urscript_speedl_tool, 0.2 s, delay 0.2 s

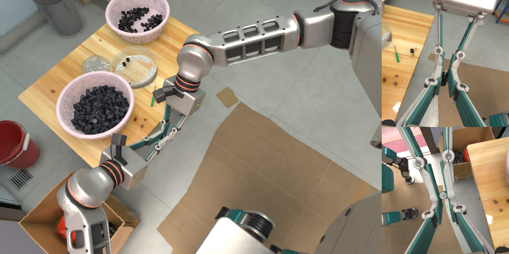R -71 695 278, -33 84 -43, -79 0 61, 13. L -86 673 259, 51 55 66, 79 0 -61, 13. Camera 1383, 0 92 40, 100 0 0

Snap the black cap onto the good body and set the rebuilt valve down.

speedl(in_tool([0.005, -0.001, -0.015, 0.00, 0.00, 0.00]), a=5) # right
rq_move(254) # right
speedl(in_tool([-0.013, -0.001, 0.005, 0.00, 0.00, 0.00]), a=5) # left
rq_move(255) # left
